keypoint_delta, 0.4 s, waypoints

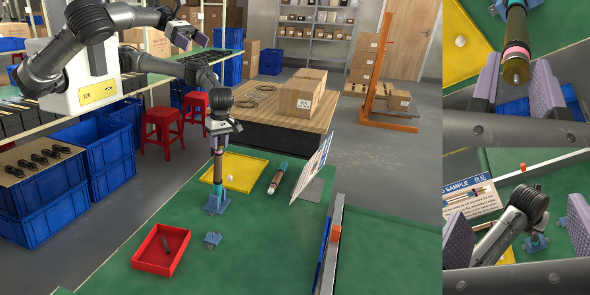R -85 135 1095, 75 42 -51, -56 0 -83, 94. L 6 479 1021, 0 100 0, -88 0 -47, 31. Base. Camera 1496, 1 44 90, 100 -3 0

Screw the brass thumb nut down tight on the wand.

R500500500500500500500500500 L500500500504500482496500519 B500500500
